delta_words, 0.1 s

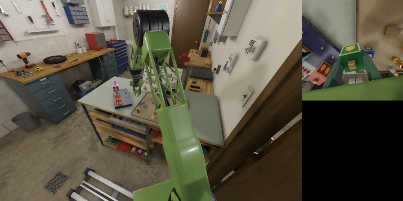R -129 575 851, 0 100 0, 99 0 -15, 45. Base. Head -14 38. Camera 691, 0 61 79, 100 0 0

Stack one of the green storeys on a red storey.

R left 44 up 24 near 12 tipnear 1 ccw 7 close 9 B500500500 E500500
